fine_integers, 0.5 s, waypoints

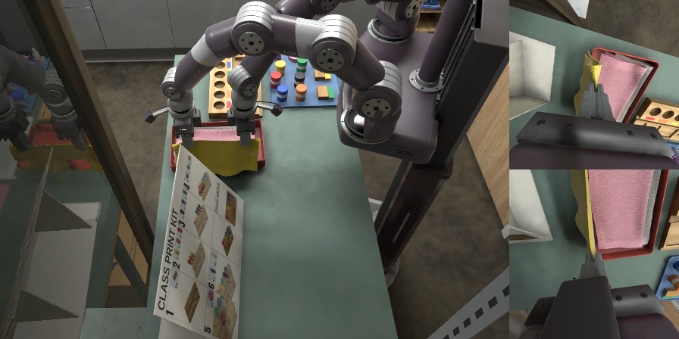R 377 198 131, -1 1 -100, 41 -91 -1, 4. L 531 254 129, -1 0 -100, 41 -91 -1, 4. Base. Camera 92 965 1120, 19 -55 -81, -95 -32 0
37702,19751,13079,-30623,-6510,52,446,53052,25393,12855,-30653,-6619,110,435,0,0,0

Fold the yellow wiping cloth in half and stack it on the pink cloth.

39591,15540,11942,-30667,-6547,38,0,54894,21357,11842,-30692,-6619,40,0,-18,-4,-1
